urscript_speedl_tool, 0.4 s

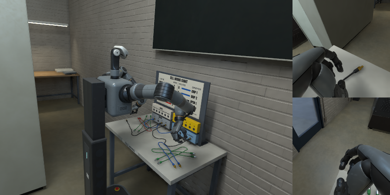R 269 581 1047, 44 86 -27, -77 20 -61, 8, tips 17 29 108, 25 63 109, 6 44 75, -13 40 67. L -102 691 1779, 3 93 37, 99 -8 11, 8, tips 17 -30 107, 26 -64 108, 6 -44 75, -13 -40 66. Base. Camera 807, 2 27 96, 100 -6 0

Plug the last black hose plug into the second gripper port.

speedl(in_tool([0.000, 0.000, 0.000, 0.00, 0.00, 0.00]), a=5) # right
rq_move(231) # right
set_thumb([0.000, 0.000, 0.000]) # right
set_index([0.000, 0.000, 0.000]) # right
set_middle([0.000, 0.000, 0.000]) # right
set_ring([0.000, 0.000, 0.000]) # right
speedl(in_tool([0.041, -0.125, 0.127, 0.23, -0.12, -0.34]), a=5) # left
rq_move(233) # left
set_thumb([0.000, 0.000, 0.000]) # left
set_index([0.000, 0.000, 0.000]) # left
set_middle([0.000, 0.000, 0.000]) # left
set_ring([0.000, 0.000, 0.000]) # left
set_base([0.000, 0.000, 0.000])
